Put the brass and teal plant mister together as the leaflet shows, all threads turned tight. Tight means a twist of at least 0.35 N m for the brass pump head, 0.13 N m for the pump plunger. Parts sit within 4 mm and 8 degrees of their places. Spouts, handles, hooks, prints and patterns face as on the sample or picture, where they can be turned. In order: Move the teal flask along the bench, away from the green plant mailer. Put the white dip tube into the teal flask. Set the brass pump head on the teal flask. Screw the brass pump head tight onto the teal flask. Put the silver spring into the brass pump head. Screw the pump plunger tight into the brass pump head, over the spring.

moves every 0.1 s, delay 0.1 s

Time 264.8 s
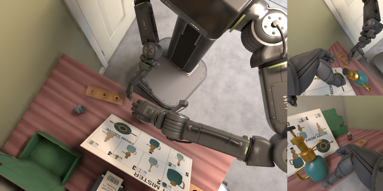C580 R496758295524554419404500472081t513489603i518589604m503589605r490590602l476588586e494715408 L502713274499600500585501447060t513497605i518424605m503424605r489424603l477424591e590649241

done
